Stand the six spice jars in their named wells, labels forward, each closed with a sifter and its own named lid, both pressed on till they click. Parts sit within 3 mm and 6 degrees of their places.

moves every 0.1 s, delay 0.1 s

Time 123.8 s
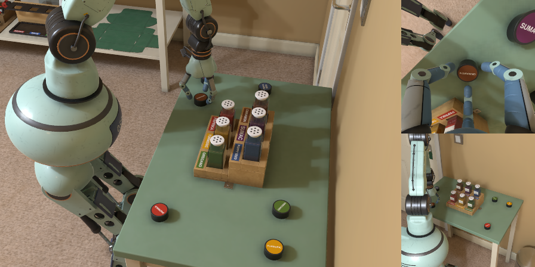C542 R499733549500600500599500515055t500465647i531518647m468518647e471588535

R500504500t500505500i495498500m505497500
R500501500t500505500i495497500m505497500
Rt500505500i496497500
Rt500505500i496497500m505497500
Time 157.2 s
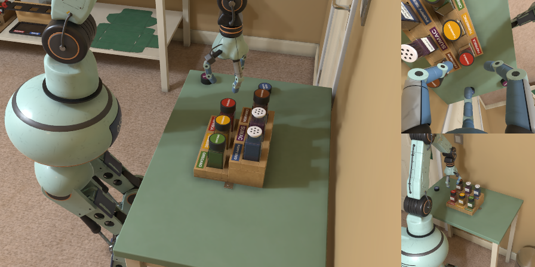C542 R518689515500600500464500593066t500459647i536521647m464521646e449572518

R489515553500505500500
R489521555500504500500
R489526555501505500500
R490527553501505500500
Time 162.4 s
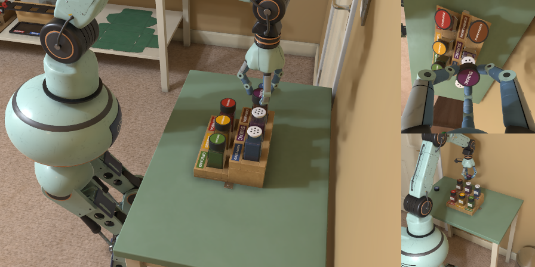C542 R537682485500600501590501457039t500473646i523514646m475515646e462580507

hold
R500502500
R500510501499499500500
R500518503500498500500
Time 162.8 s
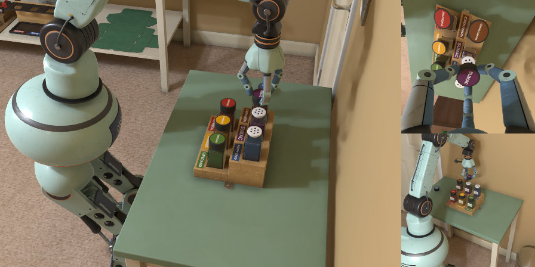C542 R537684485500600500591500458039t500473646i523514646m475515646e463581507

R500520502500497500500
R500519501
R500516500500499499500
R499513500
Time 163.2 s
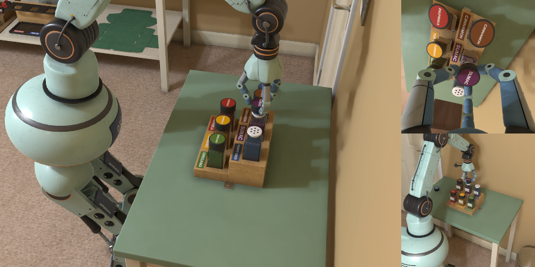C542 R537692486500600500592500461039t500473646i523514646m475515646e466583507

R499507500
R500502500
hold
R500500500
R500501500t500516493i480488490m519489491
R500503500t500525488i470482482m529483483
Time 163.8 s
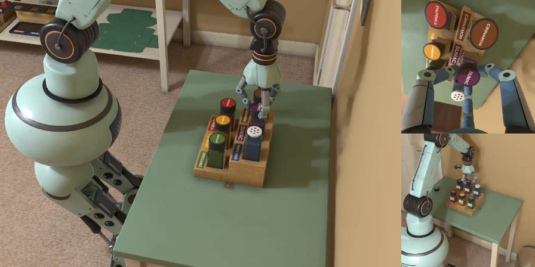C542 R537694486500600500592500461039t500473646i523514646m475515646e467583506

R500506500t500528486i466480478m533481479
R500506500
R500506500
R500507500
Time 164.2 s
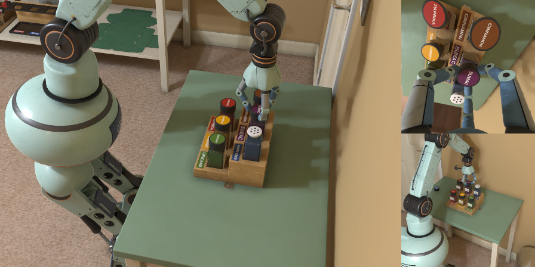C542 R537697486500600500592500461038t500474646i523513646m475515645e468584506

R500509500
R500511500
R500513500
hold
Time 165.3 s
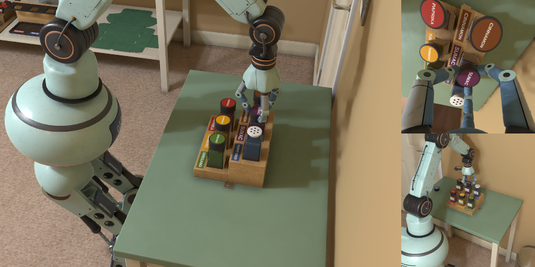C542 R537697486500600500592500461041t500472646i524514646m474515646e468585506

R500497500t500490500i510506500m491505500
R500494500t500487500i513507500m488506500
R500483500500501500500t500490501i509505501m492504501
R500472501500502500500m497501501
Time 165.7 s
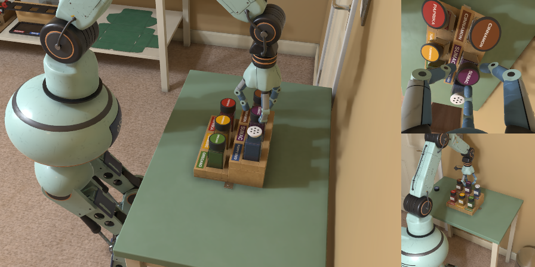C542 R537695486500600500592500461062t500461646i534520646m465520646e466583507

R501465506500507500500
R503465514500513501500
R507477531500516501500
R511492547500518500500
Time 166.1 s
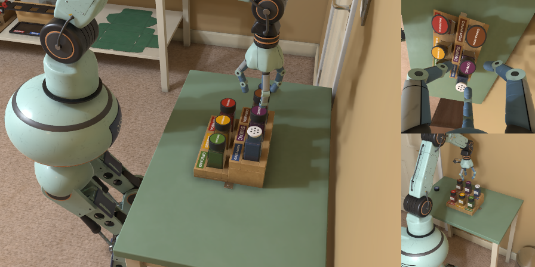C542 R538680490500600500585500448067t500459647i536521647m464521647e461579510

R512499556500519500500
R512500558500519500500
R512504557501518500500
R512511555501518500500
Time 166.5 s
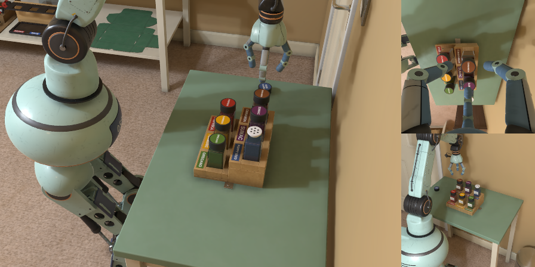C542 R543680515500600499568499426067t500459647i536521647m464521647e464581518

R512523551501519500500
R510534546501519500500
R510540543500518499500
R509542541500518499500
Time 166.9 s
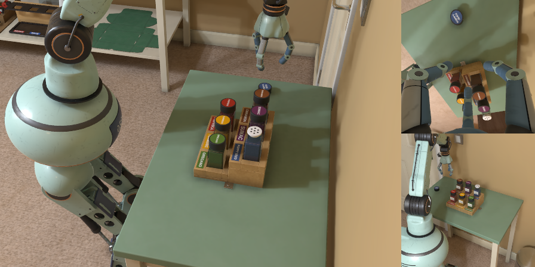C542 R548691537499600500544500410067t500459647i536521647m464521647e473588527

R509542541501519499500
R509542540501519499500
R508544538501518499500
R507543532500517499500
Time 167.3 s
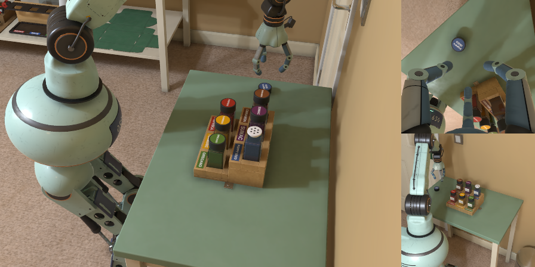C542 R552710555500600500517500401067t500459647i536521647m464521647e483600536

R505537519500514500500
R503527508501509499500
R500515501501505499500
hold
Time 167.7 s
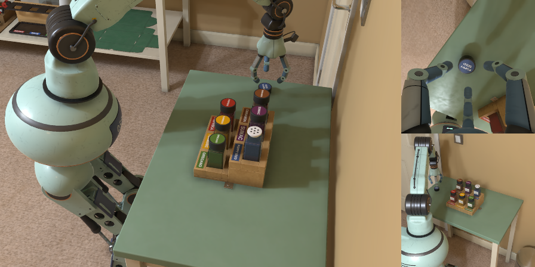C542 R553724563500600500499500400067t500459647i536521647m464520647e488608540

hold
hold
R499511500t500505500i495497500m504498500
R498521501
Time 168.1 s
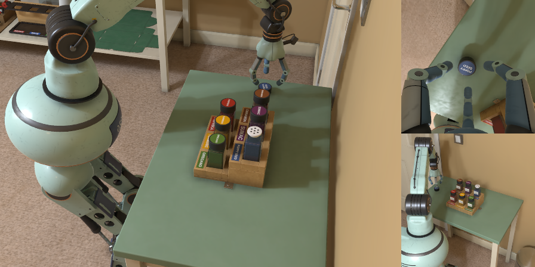C542 R553725563500600500498500400066t500459647i536521647m464520647e488609540

R498522501t500505500i495497500m504498500
R499517501t500505500i495497500m504498500
R499510500t500505500i495497500m504497500
R500504500t500505500i495497500m504497500
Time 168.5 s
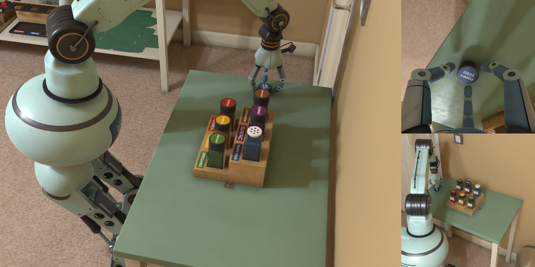C542 R552733563500600500498500400054t500465647i530517647m469518647e490613541

Rt500505500i495497500m504498500
Rt500505500i495497500m505498500
Rt500505500i495497500m505498500
Rt500505500i497498500m504497500
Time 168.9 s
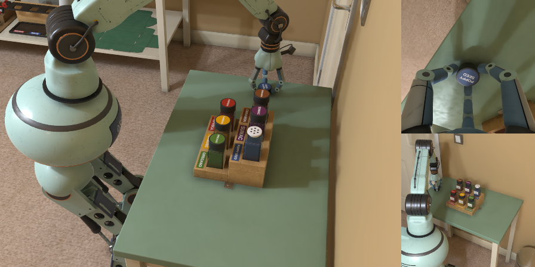C542 R552734563500600500498500400042t500471647i524514647m473515647e491613541

Rt500505498i493496497m506496498
Rt500509496i487492494m512493495
Rt500513494i482489491m517490492
Ri483490492
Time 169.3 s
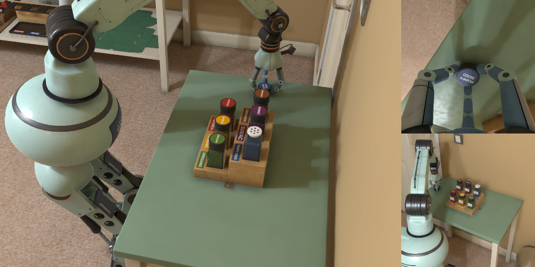C542 R552734563500600500498500400039t500473646i523513647m475515647e491613541

R500498500i483491492
R500493499
R499483494500498500500
R497474487500493500500
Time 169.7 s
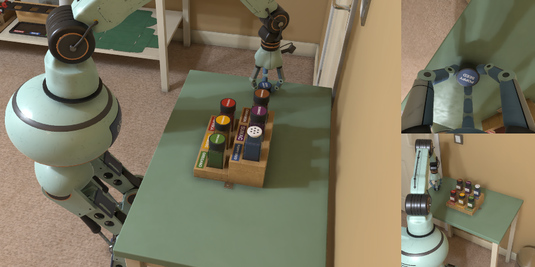C542 R552730562500600500499500400039t500473646i523513646m475515646e489610540

R494466474500481500500
R492462462500469501500
R491460457500461501500
R491460456500457500500
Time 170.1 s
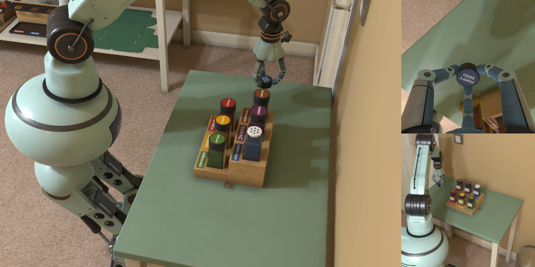C542 R549714547500600500540500408039t500473646i523513646m475515646e482598531

R491460456500455500500
R490461457499455501500
R491460456499454501500
R491462454499454501500
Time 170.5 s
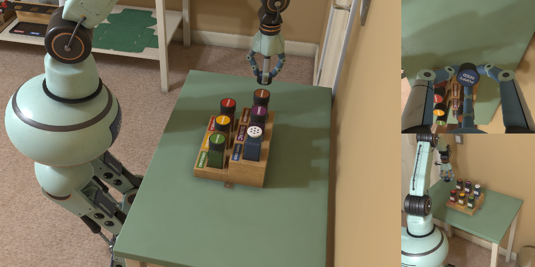C542 R546697528501600500589500455039t500473646i523513646m475515646e471586522

R490470451500455501500
R489479447500455501500
R489485444499455500500
R489489443499455500500
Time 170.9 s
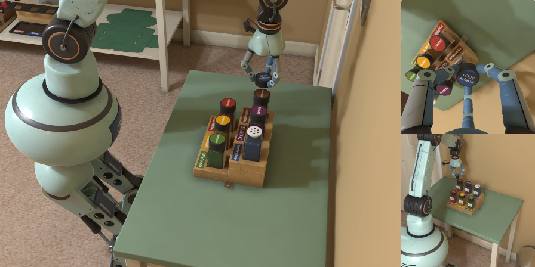C542 R541686505501600501598499521039t500473646i523513646m475515646e464581514

R489490443499455501500
R489490442499455501500
R489491443500455500500
R489493447500457500500
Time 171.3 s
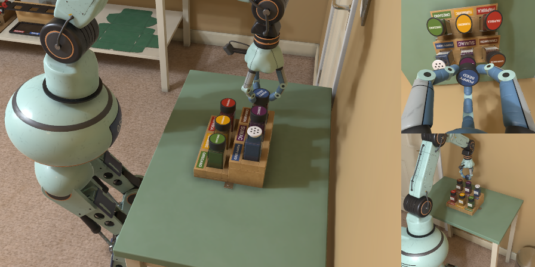C542 R536682480500600501562499578039t500473646i523513646m475515646e462580505

R492499459499466500500
R495504472499477500500
R497504486499488500500
R499501496499496500500
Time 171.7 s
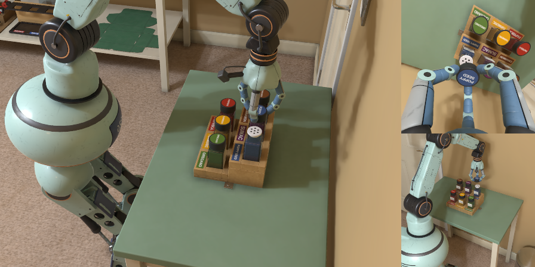C542 R533682466500600501529499596039t500473646i523513646m475514646e462581500

R500500500
hold
R500502500
R499510500
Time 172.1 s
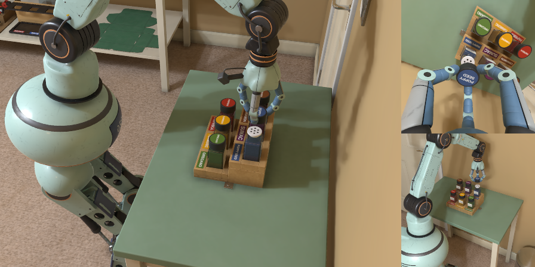C542 R533682466500600500529500596039t500473646i523513646m475514646e462581501

R498518500
R498519500500501500500
R499517499
R500515500
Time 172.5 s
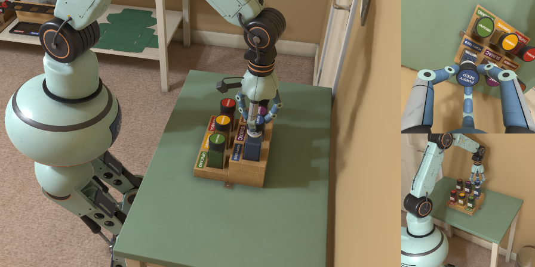C542 R533690466500600500529500596039t500473646i523513646m475514646e464583499

R500513500
R500508500
Ri483492493
hold
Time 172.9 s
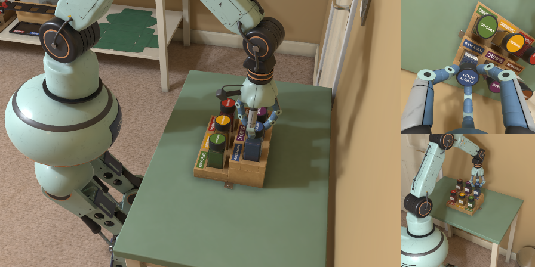C542 R532694466500600500530500596039t500473646i523513646m475514646e466585499

hold
R500503500t500519492i475487486m526485486
R500506500t500527487i467482478m534481478
R500507500t500527486i466481477m535480477
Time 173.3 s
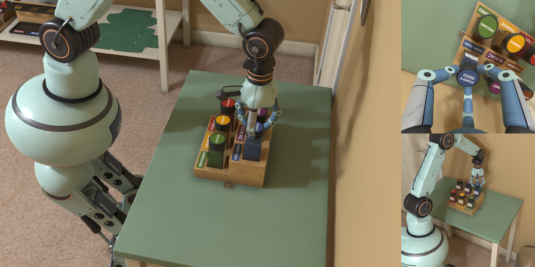C542 R532695466500600500530500596038t500474646i522513646m475514646e466585499

R500506500
R500507500
R500508500t500526487
R500510500
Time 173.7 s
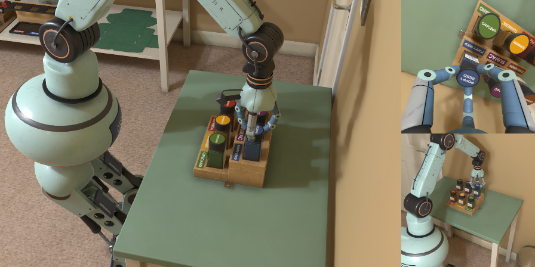C542 R532697466501600500530500596037t500474645i522513646m475515646e467586498

R500513500
R500513500i467481477m533480479
hold
hold
R500506500t500514495i482489492m518489493
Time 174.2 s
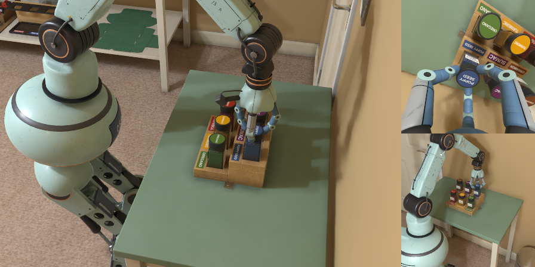C542 R532698466501600499530500596037t500474645i522513645m475514645e467586498

R500500500t500500501i500500501m500500501
R501499500t500498500i502501500m499501500
R500499500t500496500i503502500m497502500
R500498500t500490500i510506500m492505500
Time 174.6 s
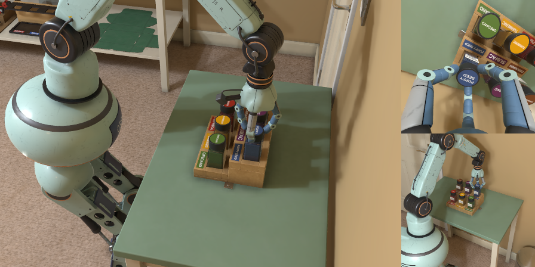C542 R533697466500600500530500596043t500471646i525514646m473516646e467586498

R499494500t500478500i520511500m482510500
R494485502t500483500i516509500m487508500
R485475504t500490500i510506500m492505500
R468472507m498501500
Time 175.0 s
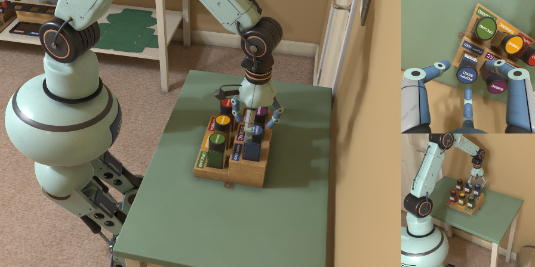C542 R528689467500600500530500596080t500452646i542524646m459524646e462582500

R452473511
R445474513
R445476513
R445477513
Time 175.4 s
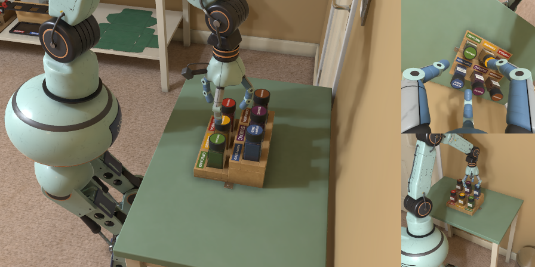C542 R507679472501600500530500596080t500452646i542524646m458524646e442570509

R448478512
R458482510
R471487507
R486494504
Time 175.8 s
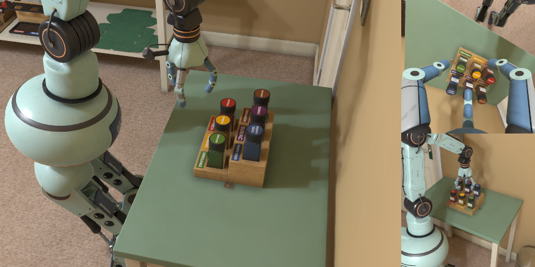C542 R489671476501600500530500596080t500452646i542524646m458524646e425566518

R496499501
hold
hold
hold
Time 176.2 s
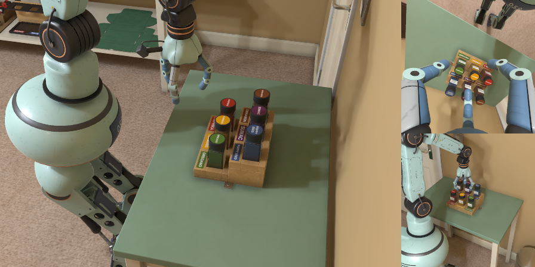C542 R488671476500600500530500596080t500452646i542524646m458524646e424566519

hold
hold
hold
hold
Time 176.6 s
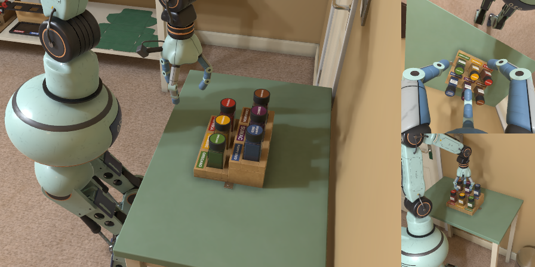C542 R488671476500600500530500596080t500452646i542524646m458524646e424566519

hold
hold
hold
hold
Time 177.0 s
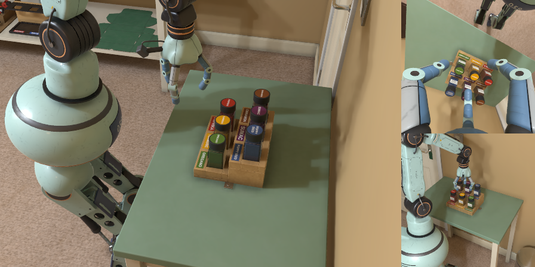C542 R488671476500600500530500596080t500452646i542524646m458524646e424566519

done
